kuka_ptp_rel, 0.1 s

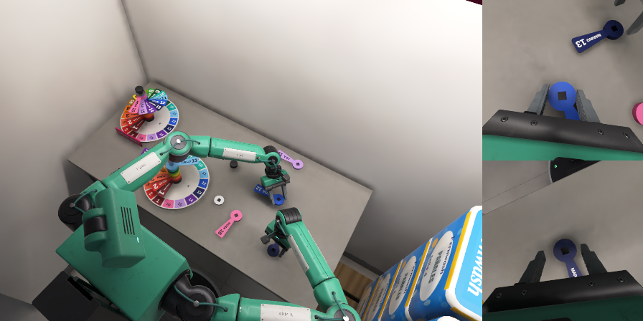R joints 89 64 -100 119 -83 87 -116, 437 -302 51, -25 4 -97, 16 99 0, 64. L joints 90 -8 -110 49 -43 65 -80, 630 -203 46, -29 -46 -84, -84 54 0, 48. Torso joints 617. Base. Camera 14 -452 1371, 43 31 -84, 58 -82 -1

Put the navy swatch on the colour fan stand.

R: PTP_REL {A1 0.01, A2 0.05, A3 0.01, A4 0.00, A5 0.01, A6 0.00, A7 -0.06}
L: PTP_REL {A1 2.24, A2 3.94, A3 -0.28, A4 6.34, A5 -0.08, A6 -1.50, A7 1.86}
L: GRIP(42.2)
